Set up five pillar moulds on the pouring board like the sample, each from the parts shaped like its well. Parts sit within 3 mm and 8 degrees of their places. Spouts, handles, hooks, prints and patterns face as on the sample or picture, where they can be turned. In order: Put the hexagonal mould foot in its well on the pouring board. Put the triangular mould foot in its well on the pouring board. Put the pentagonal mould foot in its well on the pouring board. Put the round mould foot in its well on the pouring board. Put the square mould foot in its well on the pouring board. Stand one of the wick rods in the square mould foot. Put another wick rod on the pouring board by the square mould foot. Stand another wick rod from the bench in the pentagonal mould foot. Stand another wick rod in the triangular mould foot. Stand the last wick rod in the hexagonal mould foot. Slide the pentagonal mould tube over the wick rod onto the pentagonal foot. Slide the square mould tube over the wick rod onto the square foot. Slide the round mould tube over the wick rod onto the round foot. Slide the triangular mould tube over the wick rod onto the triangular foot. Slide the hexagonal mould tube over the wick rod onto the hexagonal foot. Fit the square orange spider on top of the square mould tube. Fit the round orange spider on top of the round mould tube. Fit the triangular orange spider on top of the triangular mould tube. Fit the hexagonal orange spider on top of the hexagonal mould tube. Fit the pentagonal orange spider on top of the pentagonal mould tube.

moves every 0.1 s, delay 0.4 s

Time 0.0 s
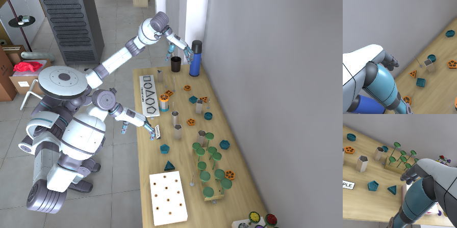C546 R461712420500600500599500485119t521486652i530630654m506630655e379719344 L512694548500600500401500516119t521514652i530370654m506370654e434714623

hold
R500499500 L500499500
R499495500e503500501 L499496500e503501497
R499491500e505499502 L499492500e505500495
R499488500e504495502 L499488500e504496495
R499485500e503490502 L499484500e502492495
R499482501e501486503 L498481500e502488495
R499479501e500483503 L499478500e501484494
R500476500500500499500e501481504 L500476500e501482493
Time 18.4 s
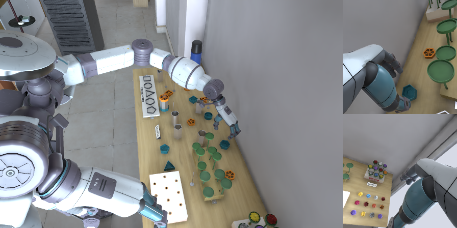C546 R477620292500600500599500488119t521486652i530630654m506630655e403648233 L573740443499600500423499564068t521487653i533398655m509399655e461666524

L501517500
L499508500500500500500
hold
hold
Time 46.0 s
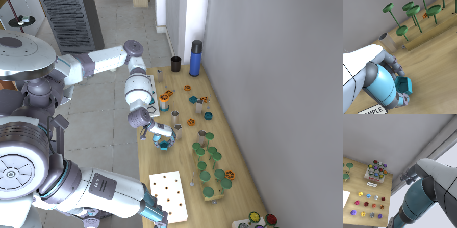C546 R478620291500600500599500488119t521486652i530630654m506630655e403648233 L491755437500600500403500477043t522475653i534412654m509411655e443678542

L488500539500519501500e438487533
L489503538500519501500e439489528
L489505538499519500500e440490523
L488504539499519500500e441490519
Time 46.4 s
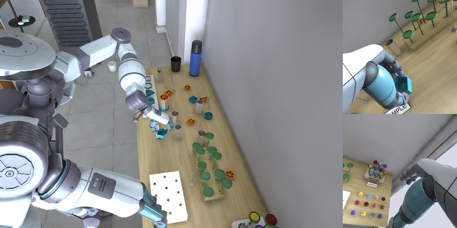C546 R477620292500600500599500488119t521486652i530630654m506630655e403648233 L487746451501600501400501501040t521473653i534413655m509411654e425667557

L488504539500519501500e447490515
L488505539500519501500e453491510
L489505538500519501500
L490504538500519500500
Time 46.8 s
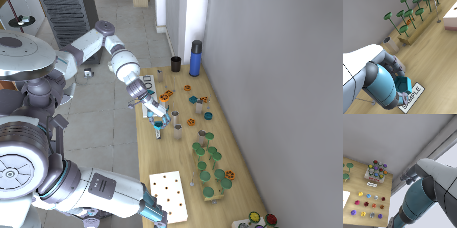C546 R477620292500600500599500488119t521486652i530630654m506630655e403648233 L482747467500600501404500529040t521473653i534413654m509412654e400662569

L489505538499519500500
L489505537500518501500
L489505537500518501500
L489507537500519501500
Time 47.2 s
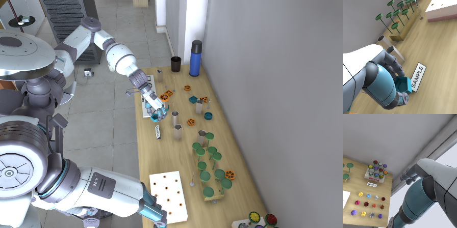C546 R477620292500600500599500488119t521486652i530630654m506630655e403648233 L477748483500600501416500555040t521473653i534413654m509412654e379658573

L490509537500519501500
L490512534500518501500
L492515526501514501500
L495517518501509500500
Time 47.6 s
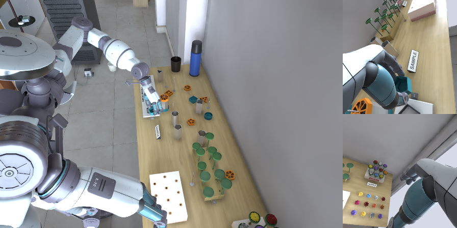C546 R477620292500600500599500488119t521486652i530630654m506630655e403648233 L472750498501600500434500575040t521473653i534413654m509412654e366658574

L498512509501505500500
hold
hold
hold
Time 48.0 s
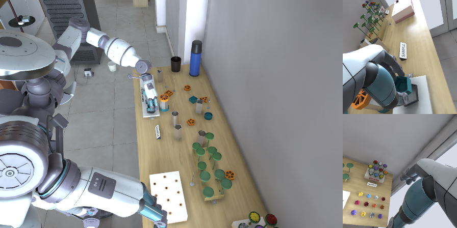C546 R477620292500600500599500488119t521486652i530630654m506630655e403648233 L468755511501600500452501588040t521473653i534413654m509412654e361659574

L499501500500500500500
L498503500
L498505500499500499500
L499505500
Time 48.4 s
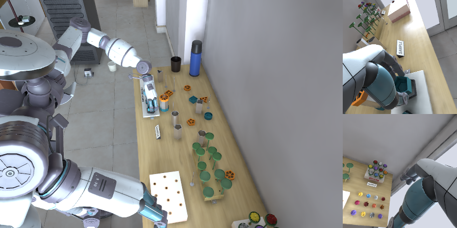C546 R477620292500600500599500488119t521486652i530630654m506630655e403648233 L468758513501600500455500589040t521473653i534413654m509412654e362659574

L500505500
L500505500
L500505500
L500505500
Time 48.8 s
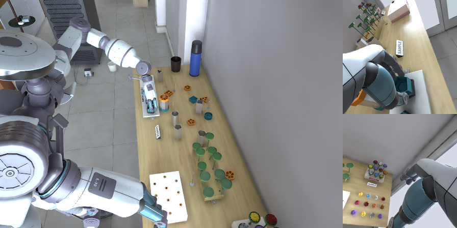C546 R477620292500600500599500488119t521486652i530630654m506630655e403648233 L467759512502600499455501589040t521473653i534413654m509412654e362659574

hold
hold
hold
Lt501493499i499504499m500503499
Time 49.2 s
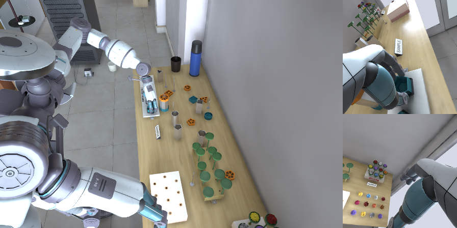C546 R477620292500600500599500488119t521486652i530630654m506630655e403648233 L467761513502600499455501589040t521473653i534413654m509412654e363660574

L500501500t499500500i500501500m500501500
Lt500501500i500499500m500499500
hold
Lt501500500i500499500m500499500
L500499500t500499500
L500490500t500503500i500497500m500496500
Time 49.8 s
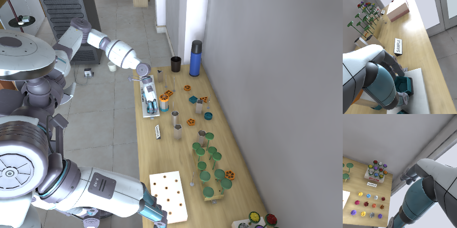C546 R477620292500600500599500488119t521486652i530630654m506630655e403648233 L467762513502600499455501589042t521474653i534413654m509411654e363660574

L500477500t500507500i500491500m500492500
L500463499t500511500i500487500m500489500
L500453499
L503448499500499500500t500504500
L509448499500497500500t500501500
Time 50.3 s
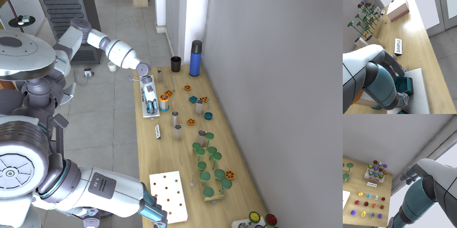C546 R477620292500600500599500488119t521486652i530630654m506630655e403648233 L467760513502600499455501589045t521476653i534411655m509409654e362660574

L524457497500493501500
L539468495500488501500e527493502
L550483493500484501500e538489501
L554494493500482500500
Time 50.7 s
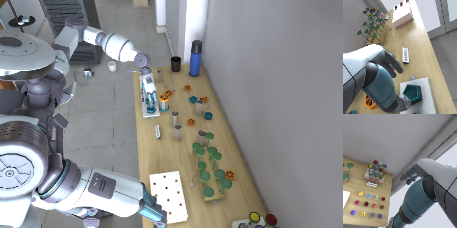C546 R477620292500600500599500488119t521486652i530630654m506630655e403648233 L468742512502600500454501589067t521486653i534398655m509399654e356658574

L555503493500482500500
L555507493500482499500
L555508493500482499500e549492492
L555509493500482499500e548491490
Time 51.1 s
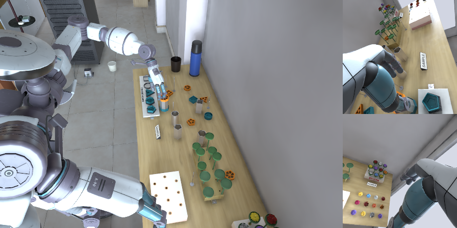C546 R477620292500600500599500488119t521486652i530630654m506630655e403648233 L482728510501600500441501581067t521486653i534398655m509398654e365655574

L555509492501482499500e550492487
L555509492501482499500e549493485
L555510492500482499500e548494483
L555510493500482499500
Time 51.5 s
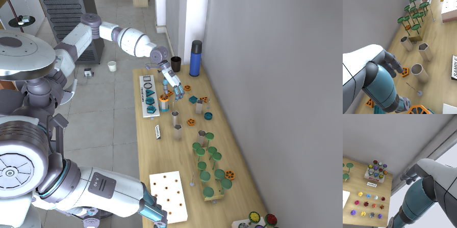C546 R477620292500600500599500488119t521486652i530630654m506630655e403648233 L505730508500600500422500562067t521486653i534398655m509398654e385651572

L555511493501482499500
L553516493501482499500
L551523493501483499500e546507474
L545531494501485499500e543511473
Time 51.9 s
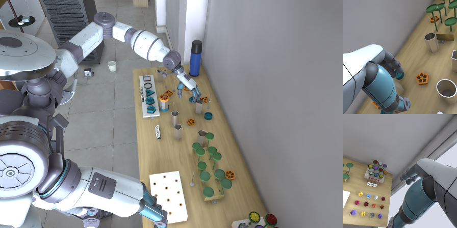C546 R477620292500600500599500488119t521486652i530630654m506630655e403648233 L528733504499600500408499540067t521486653i534398655m509398654e407648566

L534539496501489499500e534517477
L521543498501493499500e523521483
L509541500500496499500e514520489
L503530501e506514495
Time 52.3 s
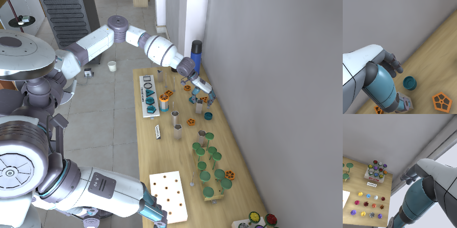C546 R477620292500600500599500488119t521486652i530630654m506630655e403648233 L550739502499600500401499515067t521486653i534398655m509398654e427649556

L499517501
hold
hold
hold
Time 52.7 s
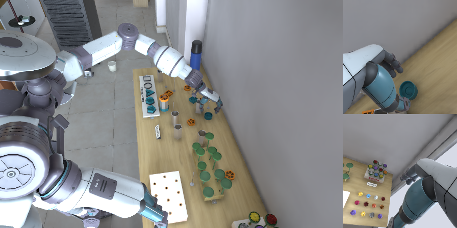C546 R478620292500600500599500488119t521486652i530630654m506630655e403648233 L561755500499600500400499503067t521486653i534398655m509398654e438657548

hold
hold
L500506500
L500511500
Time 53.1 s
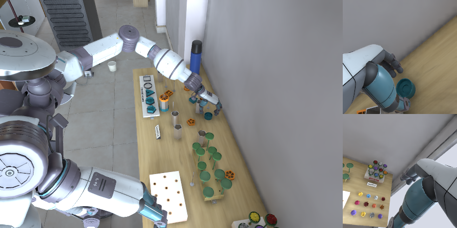C546 R477620292500600500599500488119t521486652i530630654m506630655e403648233 L561759500500600500400500503067t521486653i534398655m509398654e439659548

L500514500
L500512500
L500508500
L500502500
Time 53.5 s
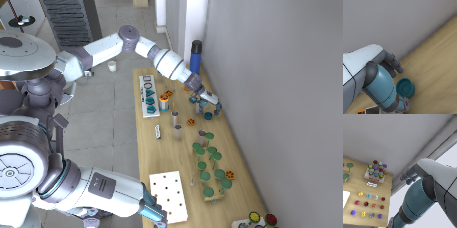C546 R477620292500600500599500488119t521486652i530630654m506630655e403648233 L561760500500600500400500503067t521486653i534398655m509398654e439659547

hold
hold
L500501500t500498500i500502500m500502500
Lt500494500i500505500m500505500
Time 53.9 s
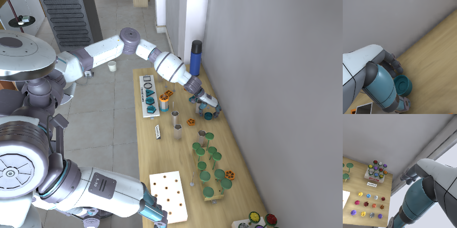C546 R477620292500600500599500488119t521486652i530630654m506630655e403648233 L561765500500600500400500503067t521486653i534398655m509398654e440662547

hold
Lt500495500i500505500m500505500
Lt500496500i500505500m500505500
Li500505500m500505500
Lt500497500i500505500m501505500
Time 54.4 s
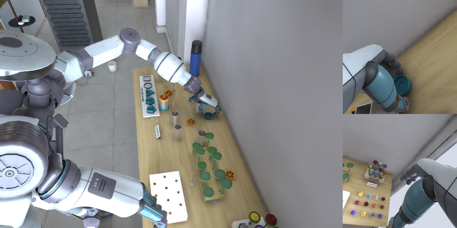C546 R477620292500600500599500488119t521486652i530630654m506630655e403648233 L561765500500600500400500503063t521484653i534400655m509400654e440662547

L500499500t500496500i500505500m501505500
L500491500t500501500i500505500m500505500
L500480500t500499500i499500500m500501500
L500466500t500493499i499502499m500502499e496481504
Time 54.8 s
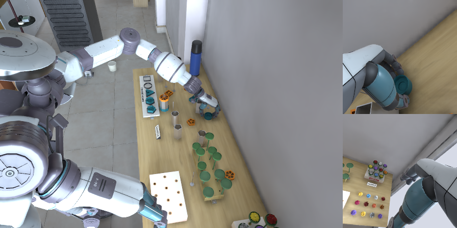C546 R477620292500600500599500488119t521486652i530630654m506630655e403648233 L561765500500600500400500503051t521478653i534406655m509407654e440662547

L498457501501500500500t501486498i499503499m500503498e493476506
L495450504t501484498i499506499m500506498e488475509
L488451508t501486498e480478514
L476459517t501486498i499508499m499508498e470481520
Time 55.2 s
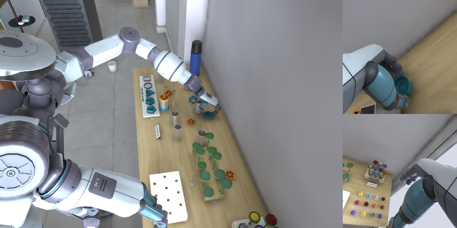C546 R477620292500600500599500488119t521486652i530630654m506630655e403648233 L561761500500600500400500503048t521479653i534410655m509411655e439660548

L465474526e461488525
L458487532i500508499e454495527
L455497533e452501526
L455501533e450503524
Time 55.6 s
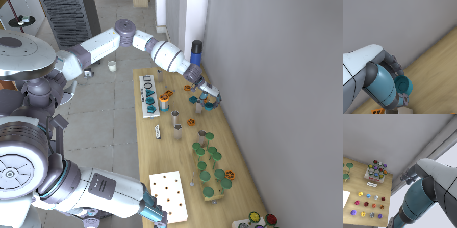C546 R477620291500600500599500488119t521486652i530630654m506630655e403648233 L559741502501600501400501503046t522476653i533409654m509410654e433650552

L455506533e451506521
L456505533e451505518
L455506533
L455507533
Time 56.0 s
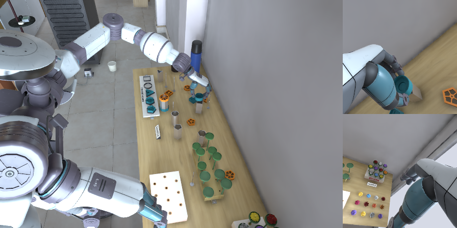C546 R477620292500600500599500488119t521486652i530630654m506630655e403648233 L542734514501600501400501503045t522476653i534410655m508410654e415647562

L456505534
L456505534
L455506533
L455506533
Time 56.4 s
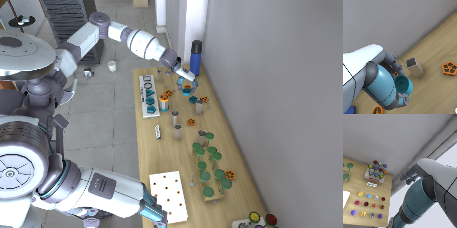C546 R477620292500600500599500488119t521486652i530630654m506630655e403648233 L523736528500600501400500503045t522476653i534410655m508410654e393650570

L455506532
L455506533
L455506533t500486498m500507499
L456505533
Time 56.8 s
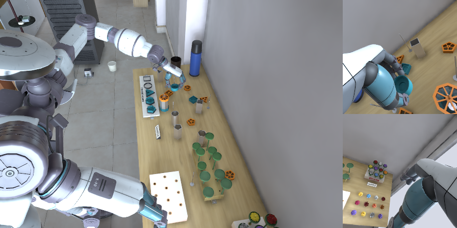C546 R477620292500600500599500488119t521486652i530630654m506630655e403648233 L504738542501600501400501503045t522476653i534410655m508410654e371655574

L456506533e453512491
Re500500500 L456510532e455513490
L458515531e460512489
L464521528
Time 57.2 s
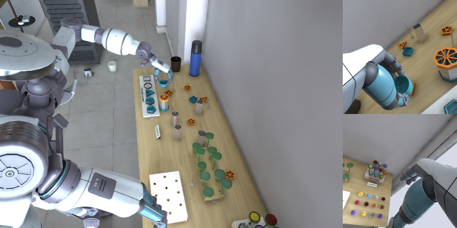C546 R477620292500600500599500488119t521486652i530630654m506630655e403648233 L485741556500600501400500503045t522476653i534410655m508410654e349659574

L469532523
L482530514
L492525506
L499514501
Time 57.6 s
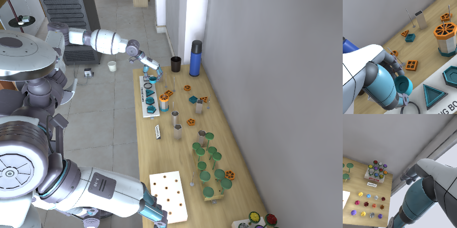C546 R477619292500600500599500488119t521486652i530630654m506630655e403648233 L467744570501600501400501503045t521476653i534410655m509410655e329664569

hold
hold
L499500500
hold
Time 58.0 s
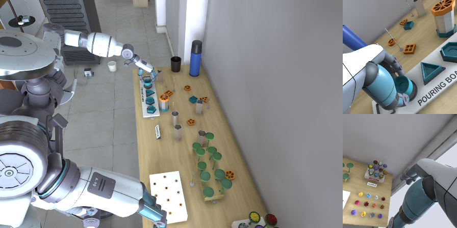C546 R477620292500600500599500488119t521486652i530630654m506630655e403648233 L458756576500600500400500503045t521476653i534410655m509410655e325664568

L500501500501500500500
L501502500
L500504500501500500500
L500505500
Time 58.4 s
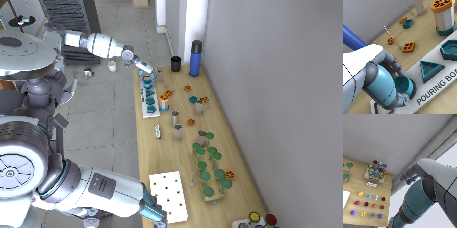C546 R477620292500600500599500488119t521486652i530630654m506630655e403648233 L458758576500600500400500503045t521476653i534410655m509410655e325664568

L500505500
L500505500
L500505500
L500504500
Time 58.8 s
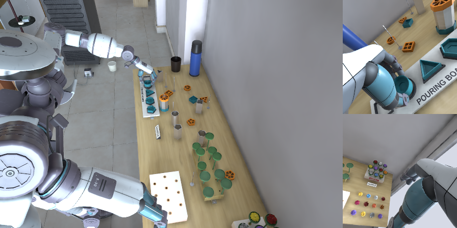C546 R477620292500600500599500488119t521486652i530630654m506630655e403648233 L458759576500600502400500503045t521476653i534410655m509410655e326664568

L500503500
L500501500
Le498503498
hold
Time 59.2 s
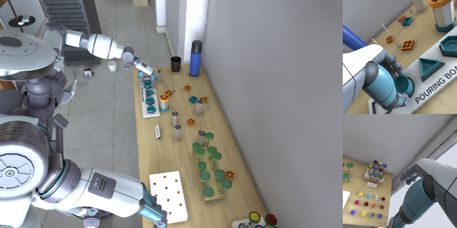C546 R477620292500600500599500488119t521486652i530630654m506630655e403648233 L458761576500600502400500503045t521476653i534410655m509410655e327663569

hold
L500500500t500489498i499505499m500505498
L500502500t500496500i500502500m500502500
Lt500501500i500499500m500499500
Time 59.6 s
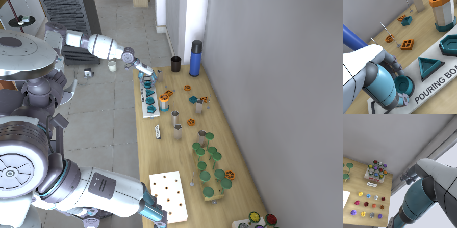C546 R477620292500600500599500488119t521486652i530630654m506630655e403648233 L458761576500600502400500503045t521476653i534410655m509410655e327664569

hold
Li500499500m500499500
Lt500501500i500499500m500499500
Lt500503500i500497500m500496500
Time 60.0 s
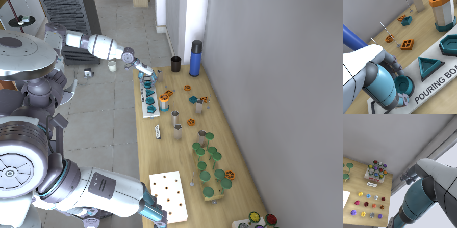C546 R477620292500600500599500488119t521486652i530630654m506630655e403648233 L458762576500600502400500503046t521477653i534410655m509410655e327664569

L500498500t500502500i500498500
L500489500t500504500i500495500m500494500
L500476500t500504500i500494500m500494500
L500462500t500503500
L501453499m500498500e488504496
L506448496500502500500i499499500e493506498
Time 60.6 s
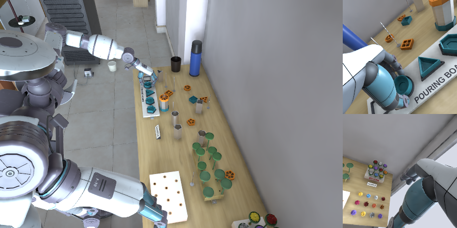C546 R477620292500600500599500488119t521486652i530630654m506630655e403648233 L458762576500600502400500503053t521480653i534407655m509406655e327664568

L514450494500504500500
L529462487499508500500
L542476481499512501500
L550491478500514501500
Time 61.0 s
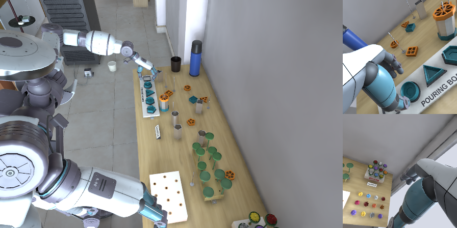C546 R477620292500600500599500488119t521486652i530630654m506630655e403648233 L458747576500600502400500503062t521484653i534401655m509401655e322665567

L552501478500514500500
L552506478500514500500
L551507477500515500500
L550508477500515500500
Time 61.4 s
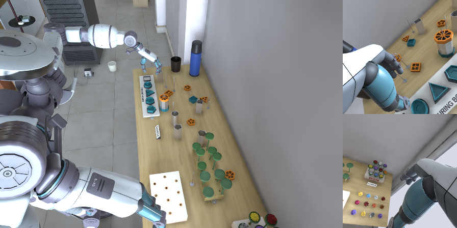C546 R477620292500600500599500488119t521486652i530630654m506630655e403648233 L468730571501600501401500514063t521484653i533401655m509401655e330663570

L551509478499514500500e562489500
L551509478500514500500e563489496
L551508478500514499500e564491492
Re499500500 L550509477500514499500e562497489
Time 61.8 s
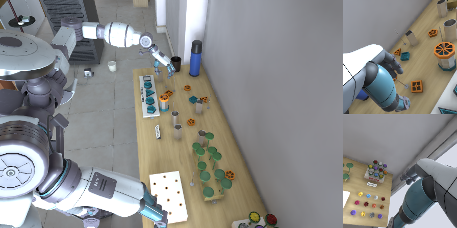C546 R477620292500600500599500488119t521486652i530630654m506630655e403648233 L490732562500600501406499535063t521484653i533401655m509401655e356657574

L549512477500514500500
L547520478500514500500
L546522480500513499500
L535535485500510500500e547518480
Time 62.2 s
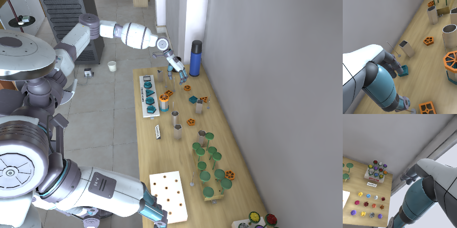C546 R477620292500600500599500488119t521486652i530630654m506630655e403648233 L512736552500600501416500554063t521484653i533401655m509401655e383653573

L525540489500507500500e537519482
L514535495e522517488
L505526498501501499500e510513494
L500514500e502506498
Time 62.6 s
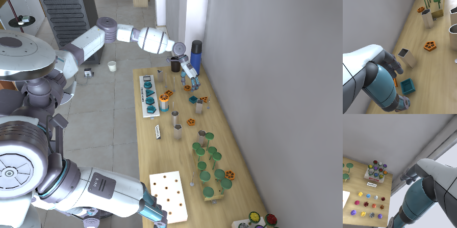C546 R477620292500600500599500488119t521486652i530630654m506630655e403648233 L532743543500600500429500570063t521484653i533401655m509401655e409656566

hold
hold
hold
L500506501
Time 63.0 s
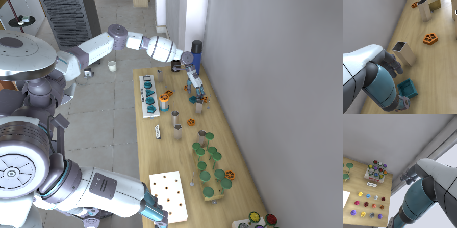C546 R478620292500600500599500488119t521486652i530630654m506630655e403648233 L540758540499600500434500575063t521484653i533401655m509401655e420664560

L500512501
L500514500
L501511500
L500506500
